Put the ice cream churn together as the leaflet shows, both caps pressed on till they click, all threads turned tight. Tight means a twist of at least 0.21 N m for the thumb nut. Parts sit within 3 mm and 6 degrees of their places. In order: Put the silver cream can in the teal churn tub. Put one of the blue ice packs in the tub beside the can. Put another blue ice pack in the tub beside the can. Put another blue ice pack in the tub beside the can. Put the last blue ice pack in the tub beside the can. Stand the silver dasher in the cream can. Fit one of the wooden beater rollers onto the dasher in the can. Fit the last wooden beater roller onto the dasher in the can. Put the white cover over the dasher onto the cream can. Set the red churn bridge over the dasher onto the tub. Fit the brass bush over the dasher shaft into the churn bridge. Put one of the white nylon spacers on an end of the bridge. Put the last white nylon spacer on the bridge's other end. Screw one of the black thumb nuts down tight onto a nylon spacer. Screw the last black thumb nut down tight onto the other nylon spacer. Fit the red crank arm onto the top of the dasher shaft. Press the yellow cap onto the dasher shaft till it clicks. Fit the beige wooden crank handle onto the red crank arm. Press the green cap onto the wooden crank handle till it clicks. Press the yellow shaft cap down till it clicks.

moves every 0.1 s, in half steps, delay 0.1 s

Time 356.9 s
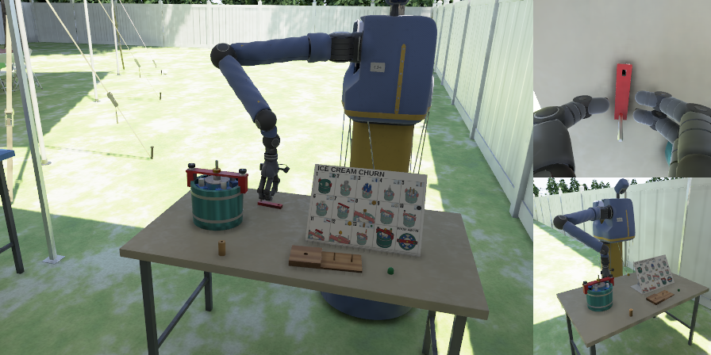C521 R508692712500600500460500409036t500470658i515528660m485528660e454545784

R502518501
R499540502501502498500
R499546502
R499536502
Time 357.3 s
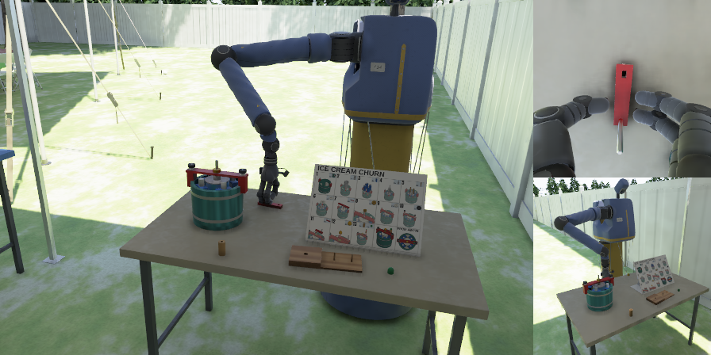C521 R507698712500600501459501409036t500470658i515528660m485528660e454547783

R503520503
R504504502
hold
Rt500505500i500496500m500496500
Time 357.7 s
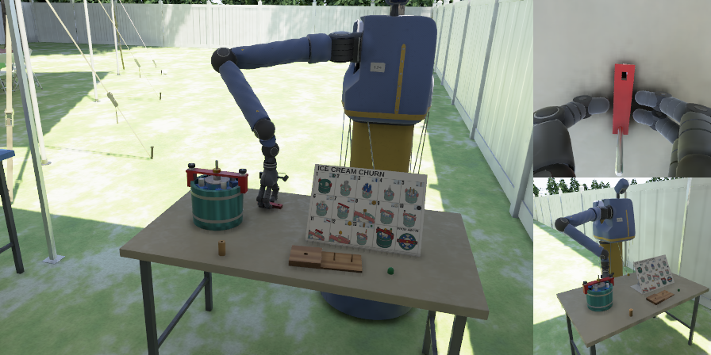C521 R507702712501600500459501409036t500470658i515528660m485528660e455550781

Rt500506500i500495500
R502496501i500495500m500495500
Rt500503500i500495500m500495500
Rt500502500i500495500m500496500
